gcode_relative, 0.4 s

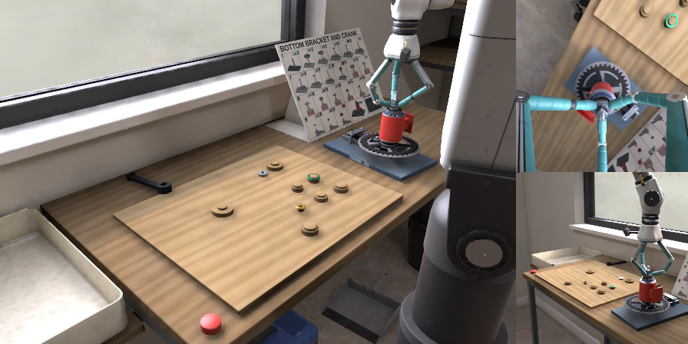R 157 -696 133, -2 0 -100, 94 -33 -2, 23, tips 0 -16 166, 16 10 167, -16 10 167. Base. Camera 72 459 532, 33 -82 -46, -93 -38 0

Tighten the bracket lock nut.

G91 G1 X0.1 Y-0.7 Z-1.3 A-0.2 B-0.5 C15.5 S27.6
M100 (thumb) 0.0 -7.3 1.0
M100 (index) 12.6 5.7 7.1
M100 (middle) -15.5 5.9 7.6
